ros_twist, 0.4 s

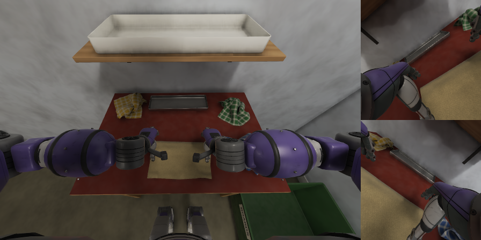R 310 -109 76, 0 0 -100, 100 0 0, 96, tips 15 -12 123, 21 104 125, 4 106 125, -13 106 121. L 315 112 75, 0 0 -100, -100 0 0, 96, tips 15 12 123, 21 -106 124, 4 -106 126, -12 -106 122. Base. Head 0 54. Camera 97 0 568, 58 0 -81, 0 -100 0

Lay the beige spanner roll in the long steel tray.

right_twist: {linear: {x: 0.009, y: -0.001, z: -0.093}, angular: {x: 0.00, y: 0.00, z: 0.00}}
right_gripper: {position: 0.096}
right_thumb: {thumb_x: 0.000, thumb_y: 0.000, thumb_z: 0.000}
right_index: {index_x: 0.000, index_y: 0.000, index_z: 0.000}
right_middle: {middle_x: 0.000, middle_y: 0.000, middle_z: 0.000}
right_ring: {ring_x: 0.000, ring_y: 0.000, ring_z: 0.000}
left_twist: {linear: {x: 0.013, y: 0.004, z: -0.091}, angular: {x: 0.00, y: 0.00, z: 0.00}}
left_gripper: {position: 0.096}
left_thumb: {thumb_x: 0.000, thumb_y: 0.000, thumb_z: 0.000}
left_index: {index_x: 0.000, index_y: 0.000, index_z: 0.000}
left_middle: {middle_x: 0.000, middle_y: 0.000, middle_z: 0.000}
left_ring: {ring_x: 0.000, ring_y: 0.000, ring_z: 0.000}
cmd_vel: {linear: {x: 0.000, y: 0.000}, angular: {z: 0.000}}
head: {pan: 0.00, tilt: 0.00}
